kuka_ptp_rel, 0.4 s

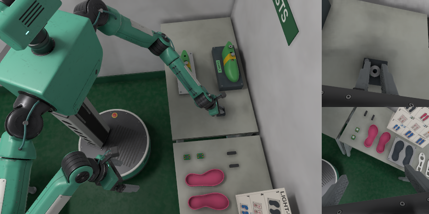R joints 52 72 -33 143 -103 88 2, 442 -276 1326, 49 19 -85, 79 -50 34, 110. L joints 34 26 -57 65 7 -55 -106, 706 291 843, 55 26 -80, 43 -90 0, 20. Torso joints 879. Base. Camera 635 -333 2203, -18 35 -92, 93 35 -5

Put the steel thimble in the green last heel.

L: PTP_REL {A1 0.07, A2 0.77, A3 0.17, A4 1.85, A5 0.51, A6 -1.27, A7 -0.29}
L: GRIP(0.0)
